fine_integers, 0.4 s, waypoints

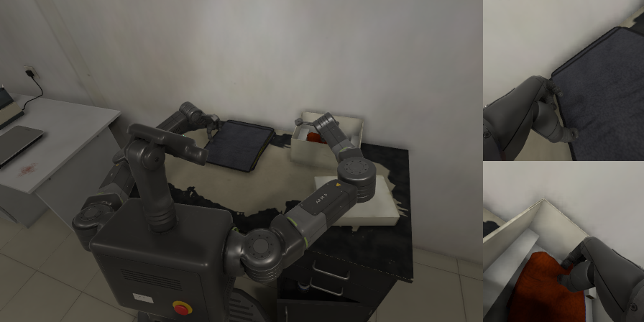R 752 -365 77, 18 -3 -98, 97 -15 18, 0, tips 10 35 125, 16 53 126, 6 45 63, -10 43 56, -22 42 51. L 741 129 62, 1 -6 -100, -98 20 -2, 48, tips 15 -4 124, 15 -89 126, 6 -44 74, -10 -40 66, -21 -39 60. Base. Camera -209 -303 870, 68 23 -70, 22 -97 -10
75193,-36464,7732,22741,19506,1809,0,1012,3474,12457,1641,5316,12607,636,4484,6275,-1022,4298,5615,-2187,4199,5085,74141,12875,6203,19691,-24106,751,4769,1529,-390,12395,1511,-8942,12553,645,-4376,7389,-974,-4043,6609,-2112,-3892,5960,0,0,0

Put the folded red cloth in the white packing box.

78471,-37023,4556,22437,19266,2195,0,1653,4808,12121,1869,4151,12157,637,4487,6268,-1057,4260,5593,-2149,4197,5077,74160,12860,6255,19689,-24112,755,4748,1524,-390,12395,1560,-8886,12526,646,-4376,7399,-976,-4043,6620,-2083,-3894,5912,-4,-3,2
